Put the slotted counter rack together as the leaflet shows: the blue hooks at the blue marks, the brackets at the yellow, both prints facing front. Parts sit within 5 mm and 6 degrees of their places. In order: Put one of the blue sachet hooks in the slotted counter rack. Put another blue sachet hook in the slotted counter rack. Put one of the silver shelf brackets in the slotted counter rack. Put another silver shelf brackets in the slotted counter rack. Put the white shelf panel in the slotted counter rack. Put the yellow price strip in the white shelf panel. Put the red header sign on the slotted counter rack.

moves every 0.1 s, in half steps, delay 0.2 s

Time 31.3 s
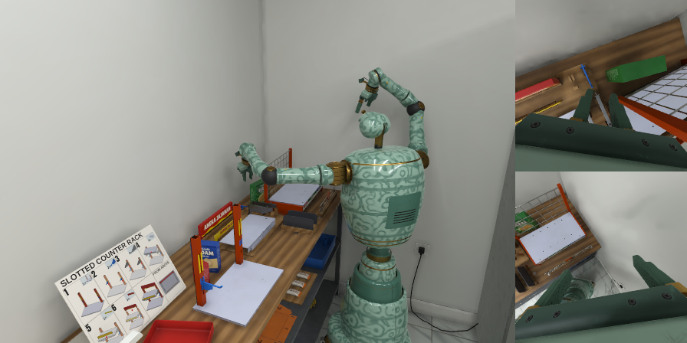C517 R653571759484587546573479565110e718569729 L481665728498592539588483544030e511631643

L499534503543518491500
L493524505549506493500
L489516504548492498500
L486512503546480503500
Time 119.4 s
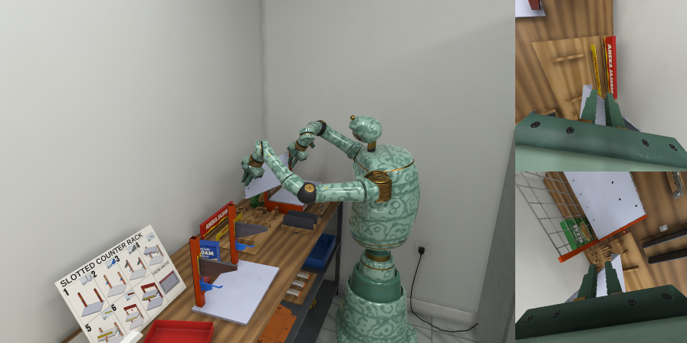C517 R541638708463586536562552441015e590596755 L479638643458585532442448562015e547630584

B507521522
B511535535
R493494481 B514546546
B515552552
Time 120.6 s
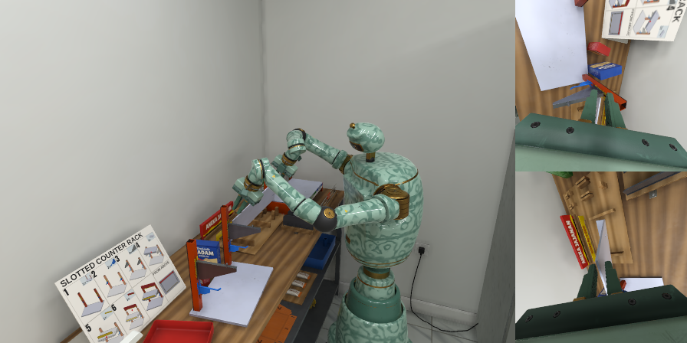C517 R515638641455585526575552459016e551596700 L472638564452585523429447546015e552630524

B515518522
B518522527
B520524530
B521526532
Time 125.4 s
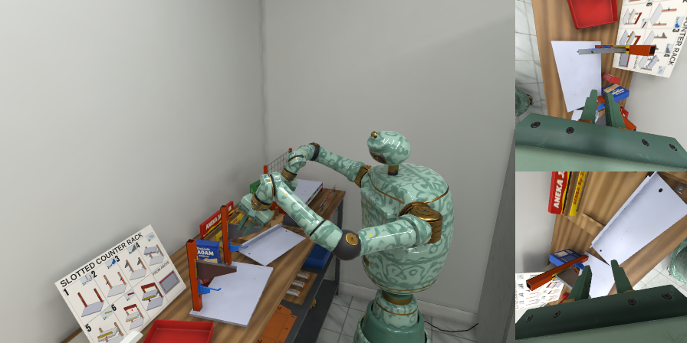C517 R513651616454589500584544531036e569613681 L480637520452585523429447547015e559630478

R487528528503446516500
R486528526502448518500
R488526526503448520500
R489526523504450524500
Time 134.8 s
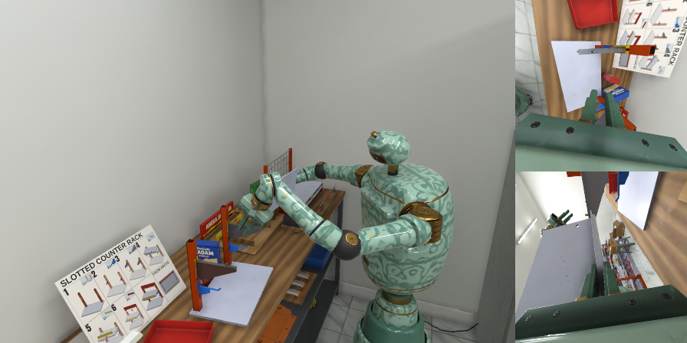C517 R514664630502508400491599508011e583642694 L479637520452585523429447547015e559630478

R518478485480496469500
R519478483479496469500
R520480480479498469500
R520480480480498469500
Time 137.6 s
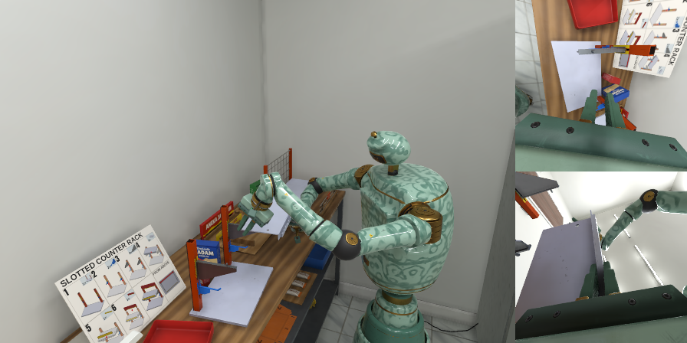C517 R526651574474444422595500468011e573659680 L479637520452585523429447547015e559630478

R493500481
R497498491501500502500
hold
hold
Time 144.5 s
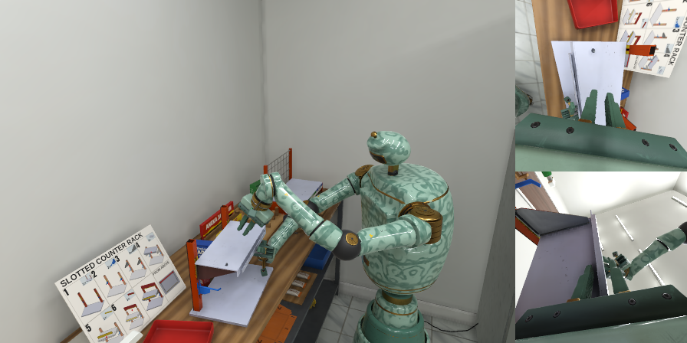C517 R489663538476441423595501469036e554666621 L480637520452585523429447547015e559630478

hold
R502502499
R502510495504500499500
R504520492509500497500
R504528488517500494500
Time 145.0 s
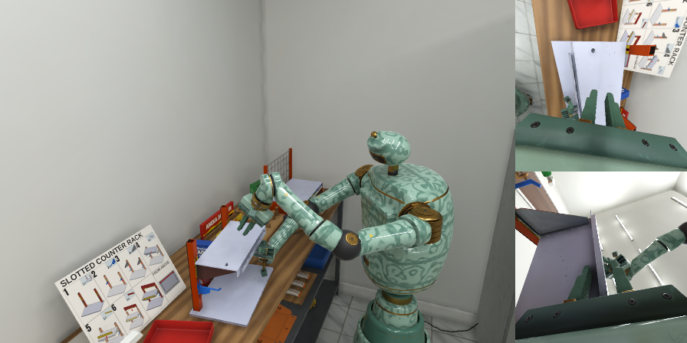C517 R489664537476441423595502469036e554666620 L480637520452585523429447547015e559630478

R507532483519500493500
R517526481516500497500
R532518482512500498500
R545508484
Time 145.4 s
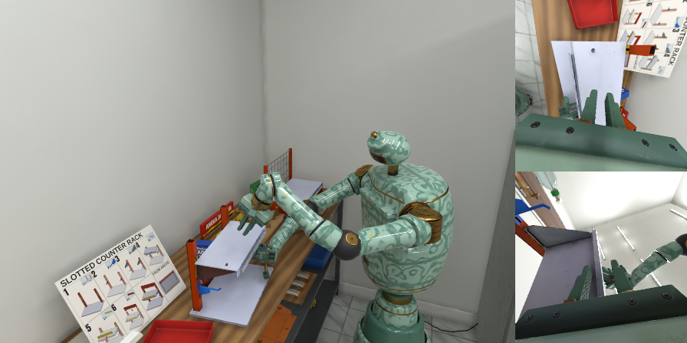C517 R490670534474451417595501469036e554666622 L480637520452585523429447547015e559630478

R555502487504500499500
R558496490
R559494492e508510535
R557492494
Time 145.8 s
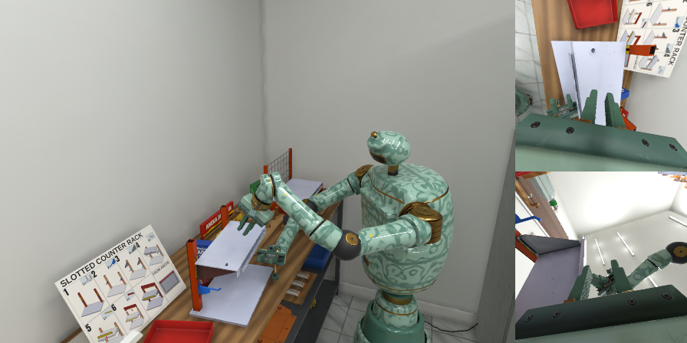C517 R500672531473455415595502469036e555668630 L480637520452585523429447547015e559630478

R554492496
R541492496
R527496497
R515498499
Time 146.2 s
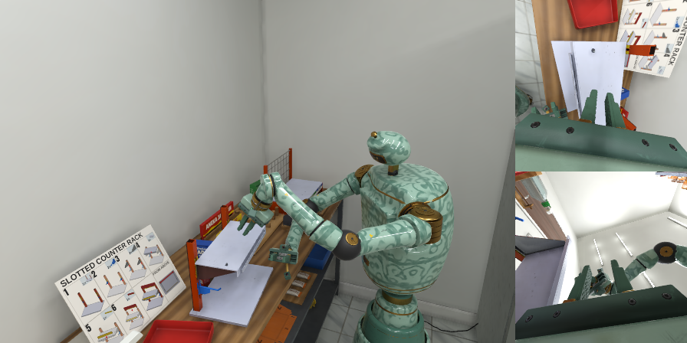C517 R511671530473456415595502469036e557671637 L480637520452585523429447547015e559630478

hold
hold
R500498500
hold
hold
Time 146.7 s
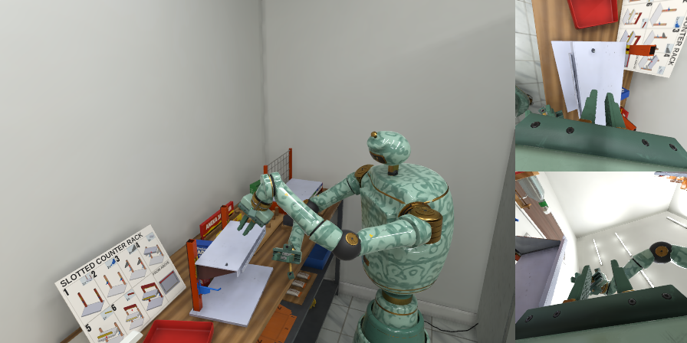C517 R514670530473455415595502469036e558672639 L480637520452585523429447547015e559630478

R500500500
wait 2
R502498499500500500503
R511496500
R520494508
R521494531
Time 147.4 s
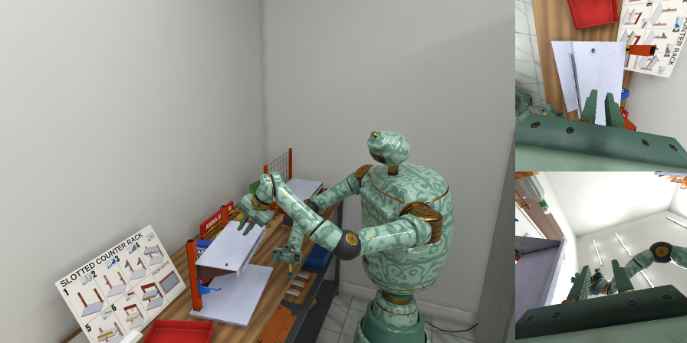C517 R514670529473455415595502469039e558672639 L480637520452585523429447547015e559630478

R522498551502498506500
R525502576508494512500
R525502595513492519500e506454589
R526504603518490526500e509442590
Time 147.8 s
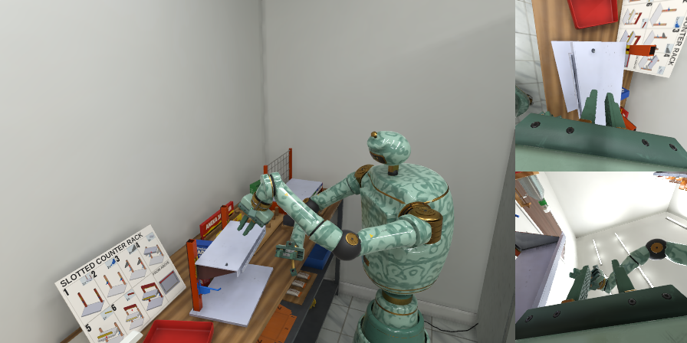C517 R518670535474456414595503470039e560673646 L480637520452585523429447547015e559630478

R527506605521488529500e516438588
R527506605521488531500e521436582
R527506607522488532500
R525506608525486534500
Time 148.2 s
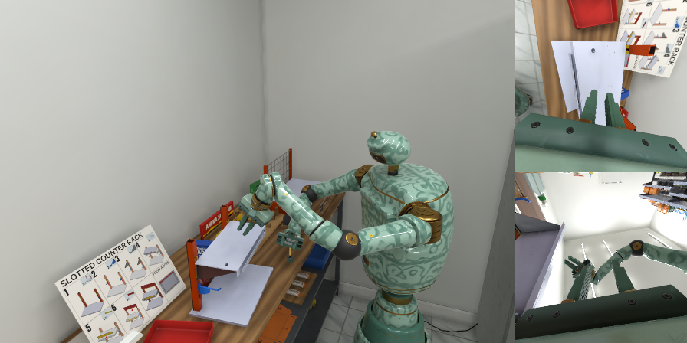C517 R523671557486464408595523477039e563662666 L480637520452585523429447547015e559630478

R525506606525484536500
R525508608525484536500
R524510608528486537500
R524510608528484537500e543450544
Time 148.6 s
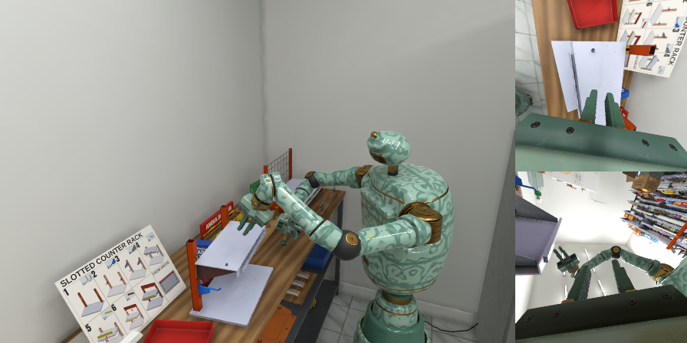C517 R529673580502480402587549491039e570649682 L480637520452585523429447547015e559630478

R524510608528484537500e541454537
R522510609529484539500
R520510612530484538500
R520510612530484538500
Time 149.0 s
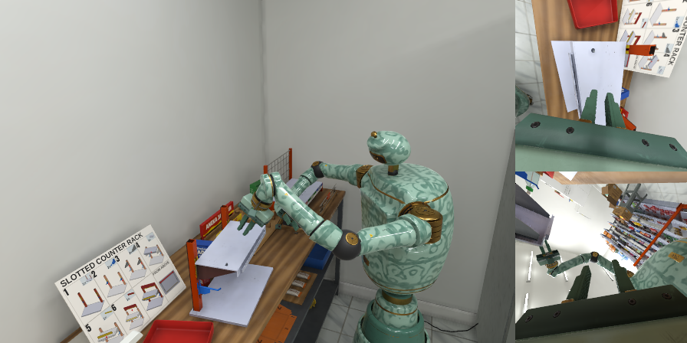C517 R533675603513502401570570511039e580639692 L480637520452585523429447547015e559630478

R520510612531484540500
R519512612531484540500
R519512612531482540500
R517512615531482540500
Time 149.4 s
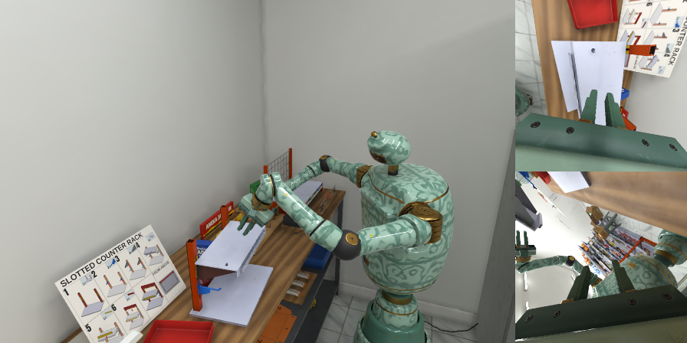C517 R538678627519529406545583534039e591633699 L480637520452585523429447547015e559630478

R517512615531484540500
R515512614531484540500
R513512614533484539500
R514512616533484539500
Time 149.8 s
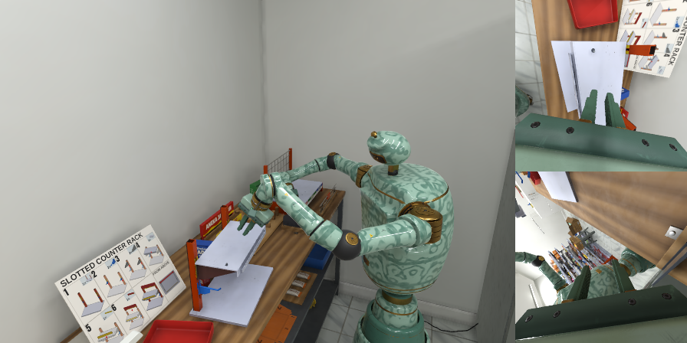C517 R541680652515554417514582556039e603632703 L480637520452585523429447547015e559630478

R513512614531484540500
R511510602530486536500
R510510588525488529500
R506508564518492521500e523508500
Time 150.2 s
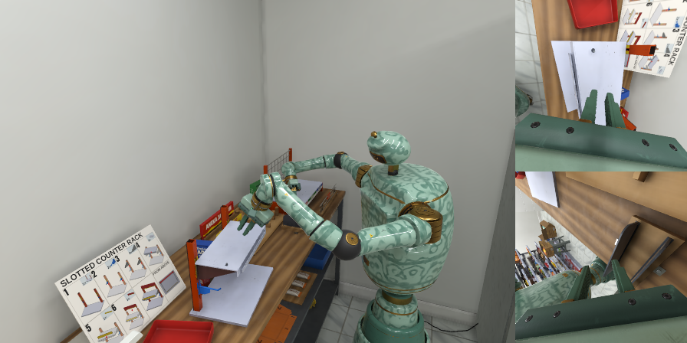C517 R543683676503574433484566573039e613632705 L480637520452585523429447547015e559630478

R503504539511494513500e515508499
R502502518506496506500e508504497
Re504500499
hold
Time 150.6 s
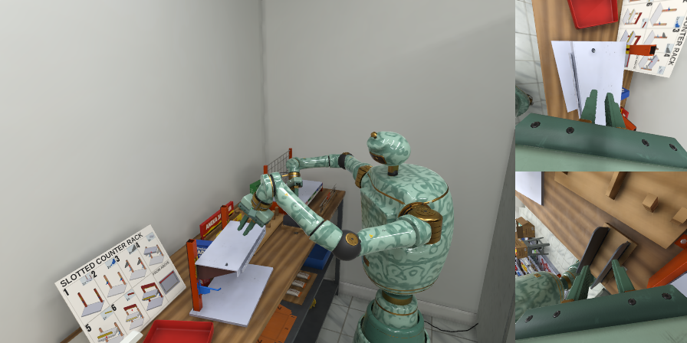C517 R545685691494582444469552580039e619634706 L480637520452585523429447547015e559630478

hold
B500500501
B502497508
B504492521
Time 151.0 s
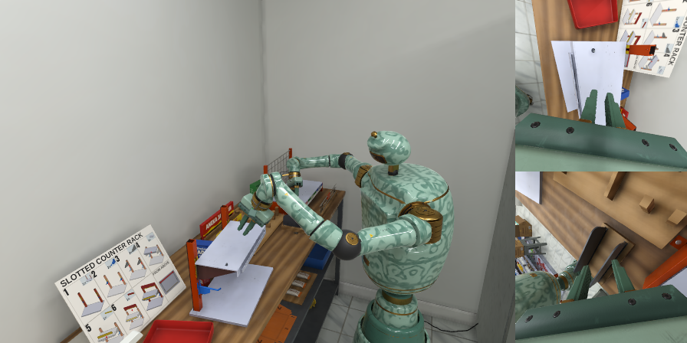C517 R545685691493583445468551580039e619634706 L480637520452585523429447547015e559630478

B507487535
R498500501 B510483548
B513479558
B515476566
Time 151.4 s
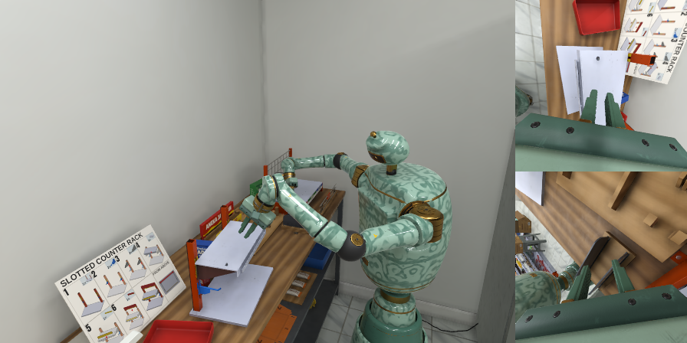C517 R536685688497583445463550578039e609634707 L481637513450585520427447542015e563630476

B516475571
B516474573
B515475570
B514477564
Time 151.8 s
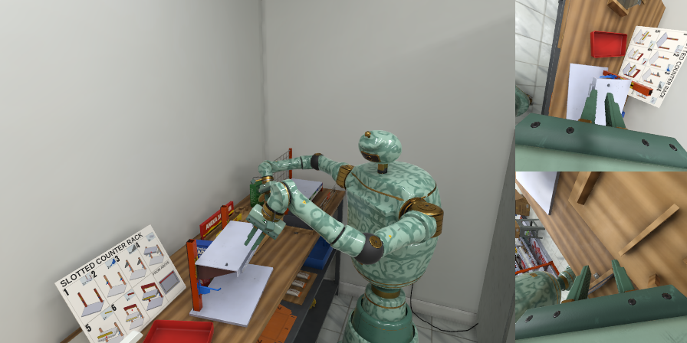C517 R507685674508583445449551569039e575634707 L487637492448585510420447527015e575630471

B512480555
B510484544
B507489531
B503494517
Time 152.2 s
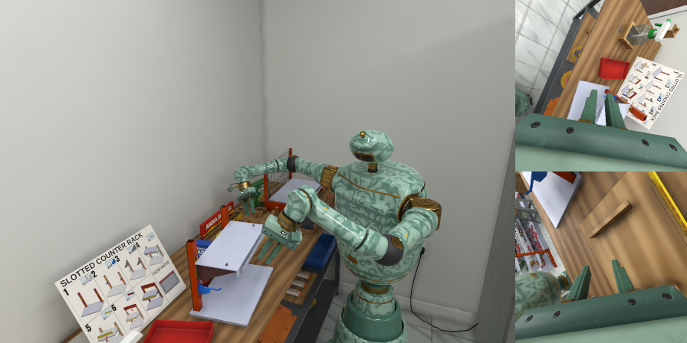C517 R482685655518583447436551558039e543634700 L498637472447585499416447511015e588630469

hold
hold
hold
hold
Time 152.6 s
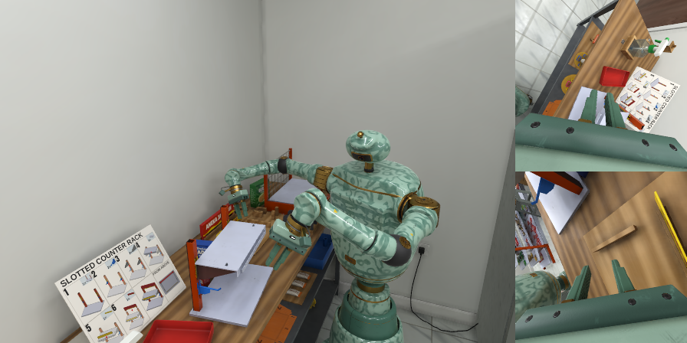C517 R475685648521583449433551554039e533634696 L502637467447585496415447506015e592630469

R495502510499498504500
R490502525502496512500
R480506545504494522500
R470510564505490532500
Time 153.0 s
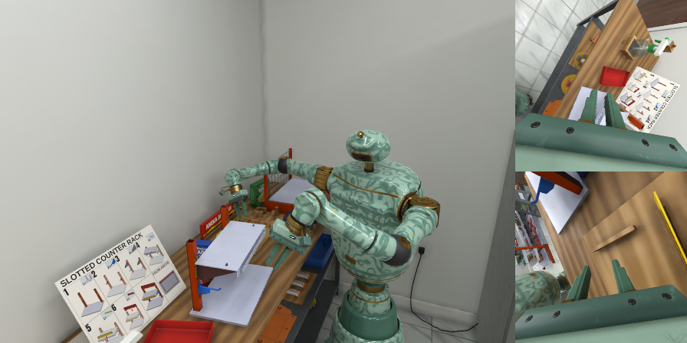C517 R475685648521583449432550554039e533634697 L502637467447585496415447506015e592630469

R460516578504488541500
R453522589506486547500
R453530582506486547500e522512509
R457536570506488542500e517516507
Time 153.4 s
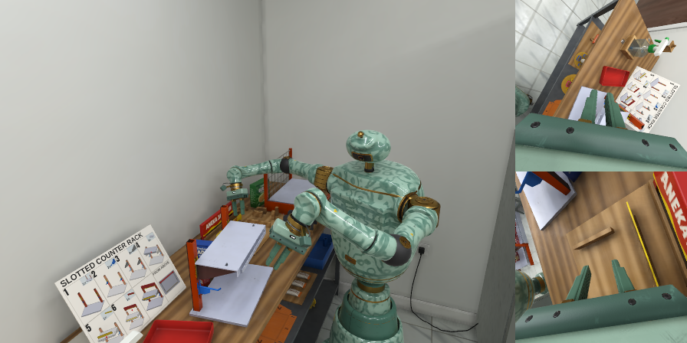C517 R468688661504587452419531550039e537635699 L502637467447585496415447506015e592630469

R467538546504492530500
R480536522502496518500
R489526506
R496516499501500504500
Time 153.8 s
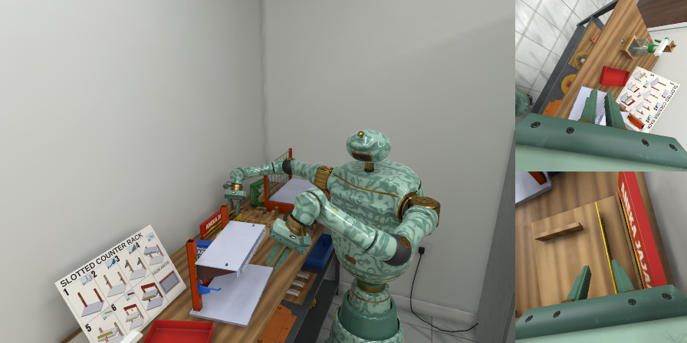C517 R459695676482587454410504543039e540637701 L502637467447585496415447506015e592630469

R499508496
R501504497
hold
hold
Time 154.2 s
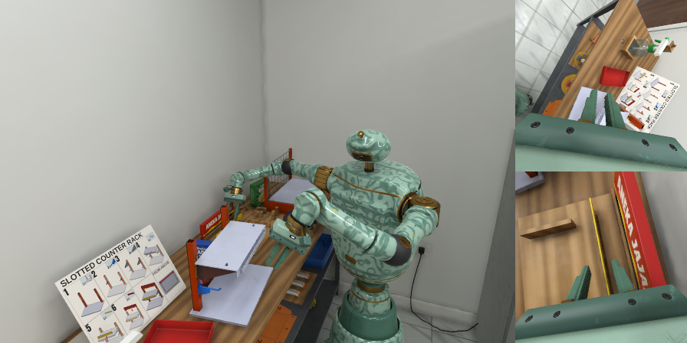C517 R457700676479587454409500542039e540637700 L502637467447585496415447506015e592630469

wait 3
R498506494499500504500
R493514487500500506500
R490524484503500508500
R488534485502500506500
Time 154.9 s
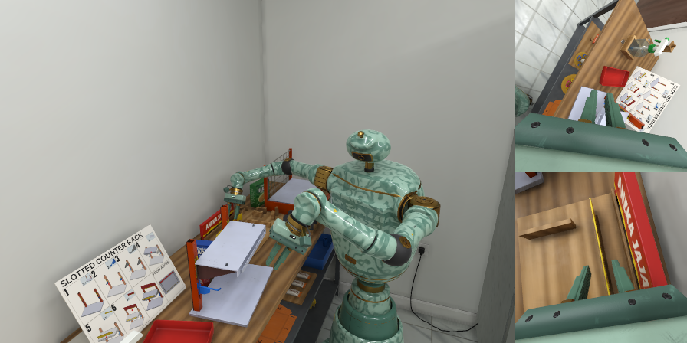C517 R457700676478586454409499542039e540637700 L502637467447585496415447506015e592630469

R492532488
R495522493501500502500
R499510498
hold
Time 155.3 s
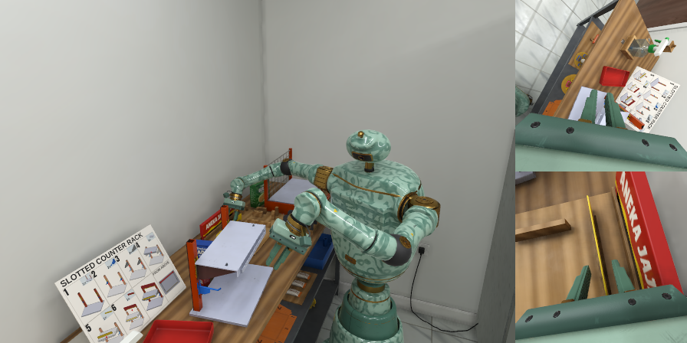C517 R455707672475586455409496542039e537637699 L502637467447585496415447506015e592630469

hold
R500500500
hold
R500498500500500500461
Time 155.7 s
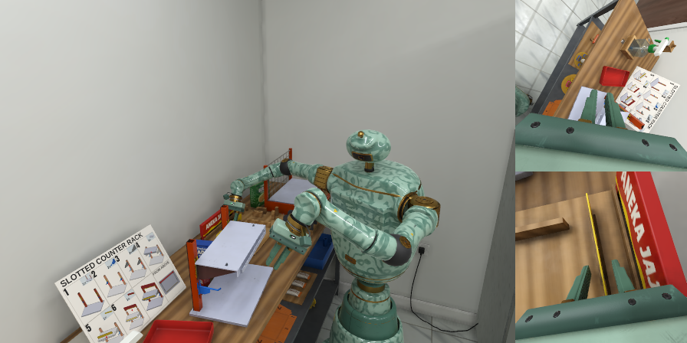C517 R454708672474586455410495542039e537637699 L502637467447585496415447506015e592630469

R502498499
hold
hold
hold
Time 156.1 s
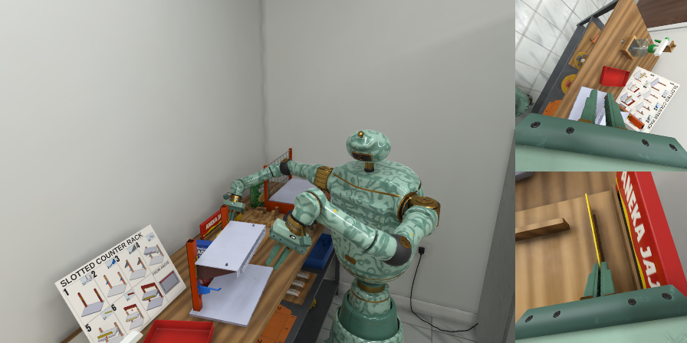C517 R454708672474586455410495542002e537637699 L502637467447585496415447506015e592630469

hold
R500488500
R500474500
R506454494
R514436486
R529422475
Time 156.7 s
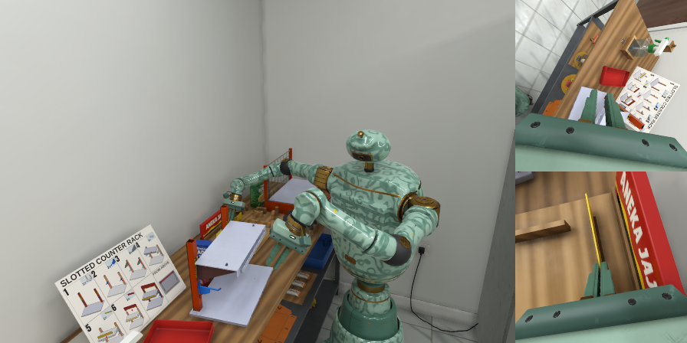C517 R454706672475586455410495542002e538637699 L502637467447585496415447506015e592630469

R542414462e543506519
R547414454497498499500
R547418447
R549422440
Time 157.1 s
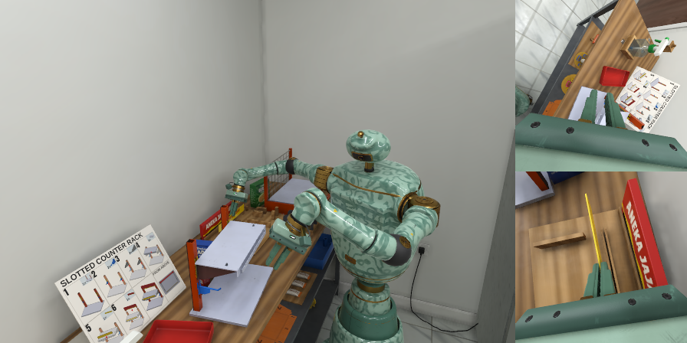C517 R460690667474586456410494543002e546638703 L502637467447585496415447506015e592630469

R549424436499496498500
R548428432e501500504
R544430427497496499500e494504500
R542434421
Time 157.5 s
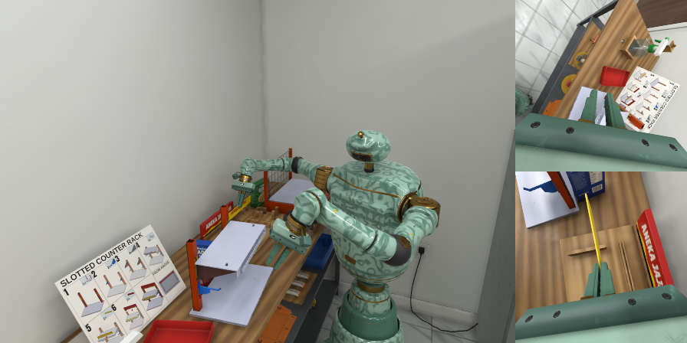C517 R471673655475586456409495541002e552637705 L502637467447585496415447506015e592630469

R541438418497496497500
R537440413
R532444410499496498500
R530450406499496498500
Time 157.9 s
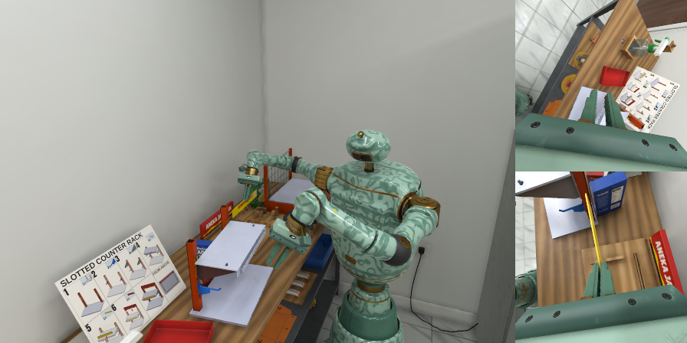C517 R480659639476586455408495540002e549636704 L502637467447585496415447506015e592630469

R528456405497496499500
R523462403497496499500
R520466400497496499500
R516472397497496499500
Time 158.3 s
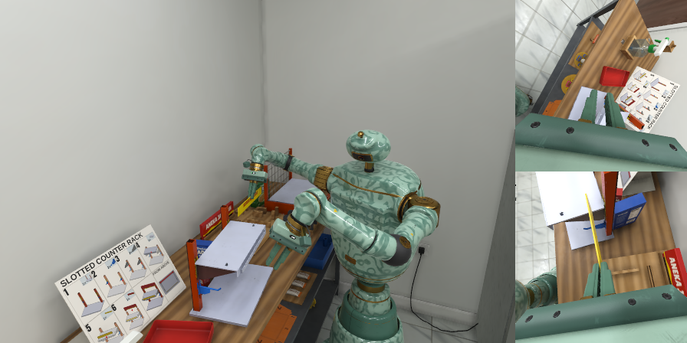C517 R487648619478586454407497538002e537631699 L502637467447585496415447506015e592630469

R514476395
R511482394500496500500e434464428
R509486395e440462426
R507490394498498501500
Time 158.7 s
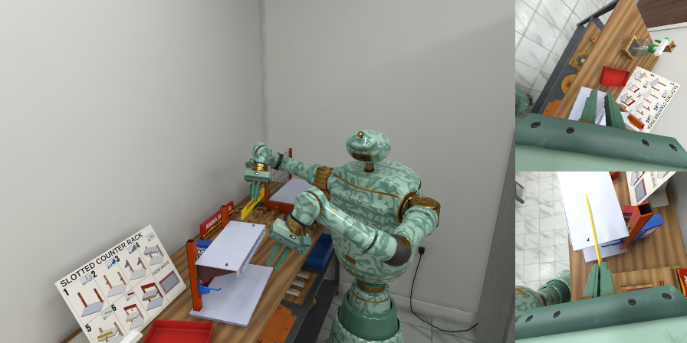C517 R491642597480586453407498536002e520625686 L502637467447585496415447506015e592630469

R504496392497498499500
R501502394497496499500
R501508396
R499512394
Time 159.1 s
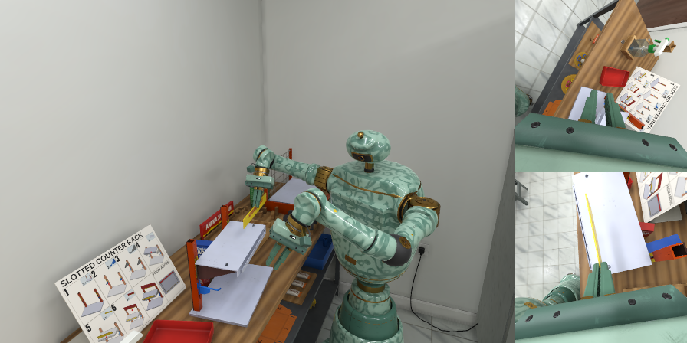C517 R493640574482586453406498534002e508617667 L502637467447585496415447506015e592630469

R497518397498498501500
R496524404
R494530417
R493530443
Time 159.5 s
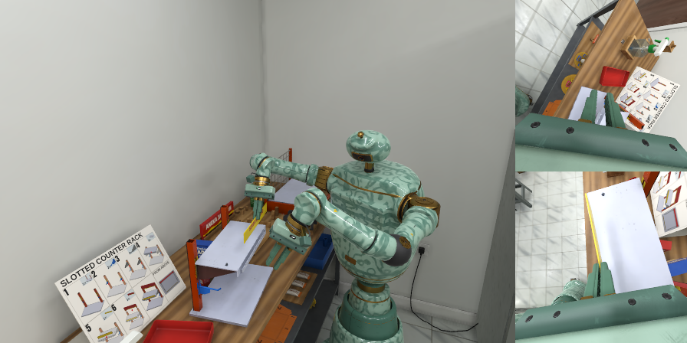C517 R493642550483586452405499532002e500615646 L502637467447585496415447506015e592630469

R492530467
R492522488
R494516500
R497510503
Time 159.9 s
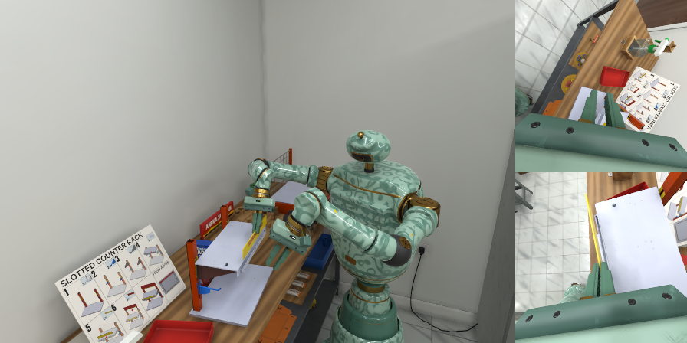C517 R492649537483586452405499531002e498617634 L502637467447585496415447506015e592630469

R499506503
hold
hold
hold
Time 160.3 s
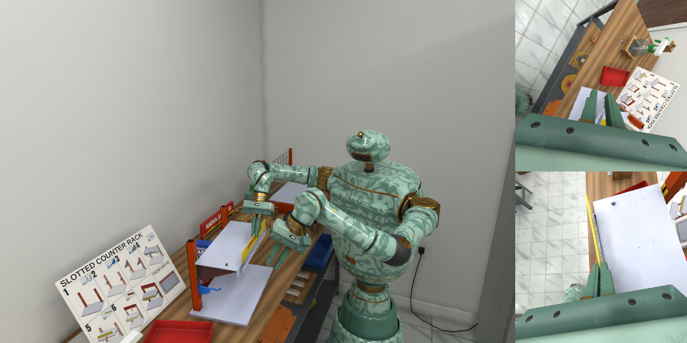C517 R491652536483586452405499532002e498619634 L502637467447585496415447506015e592630469

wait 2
R501500502
R499504504503498501500
R500508506
R500508506
R498508505
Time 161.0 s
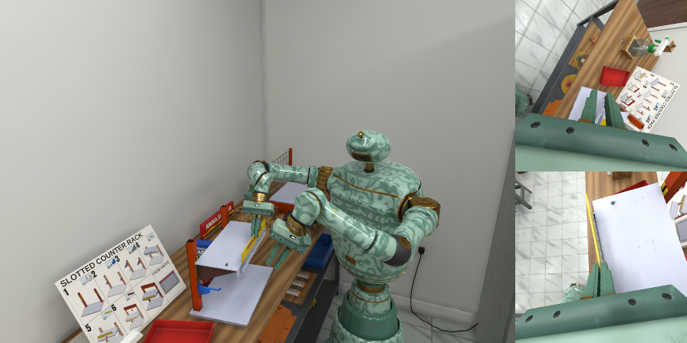C517 R490652537483586452405499531002e498619634 L502637467447585496415447506015e592630469

R499508503
R499508503
R499508503
R501510502
